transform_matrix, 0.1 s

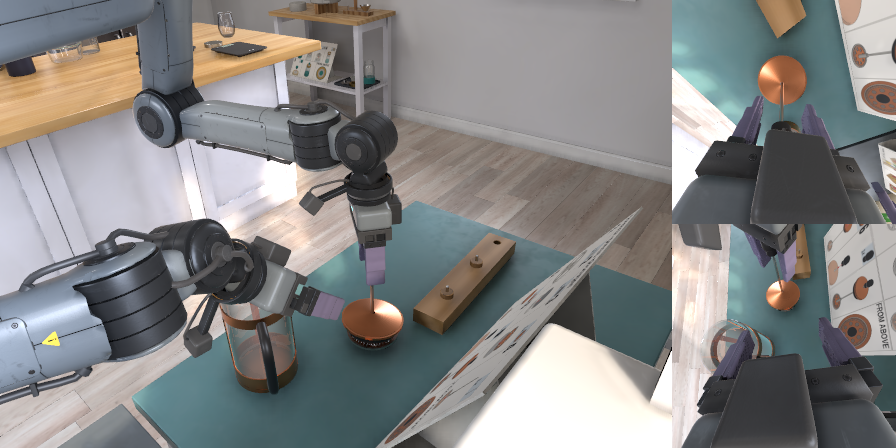R 276 55 214, 19 68 -71, 97 -26 0, 94. L 318 214 157, 2 0 -100, 48 -88 1, 56. Base. Camera 528 -390 636, -34 77 -53, 93 37 -6
right matrix: 0.184 0.965 0.185 0.276 0.681 -0.261 0.684 0.055 0.709 0.000 -0.705 0.214; gripper: 0.094
left matrix: 0.878 0.478 0.018 0.318 0.478 -0.878 -0.003 0.214 0.014 0.011 -1.000 0.157; gripper: 0.056
base: 0.000 0.000 0.000

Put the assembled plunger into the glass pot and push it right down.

left matrix: 0.958 0.255 0.131 0.319 0.261 -0.965 -0.029 0.215 0.119 0.062 -0.991 0.173; gripper: 0.050
